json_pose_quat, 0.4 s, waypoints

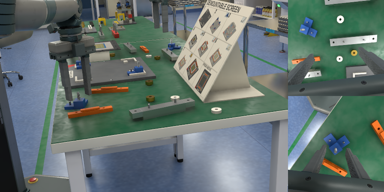R 410 -157 46, -1 0 -100, 56 83 0, 55. L 518 531 130, 0 0 -100, 48 -87 0, 128. Base. Camera 896 -1096 385, -27 90 -33, 96 26 -7
{"right": {"position": [0.410, -0.157, 0.046], "rotation": [0.003, -0.294, -0.956, 0.001], "gripper": 0.055}, "left": {"position": [0.518, 0.531, 0.130], "rotation": [0.001, 0.968, 0.250, 0.000], "gripper": 0.128}, "base": [0.000, 0.000, 0.000]}

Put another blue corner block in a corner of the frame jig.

{"right": {"position": [0.410, -0.157, 0.042], "rotation": [0.001, -0.293, -0.956, 0.000]}, "left": {"position": [0.518, 0.532, 0.129]}}
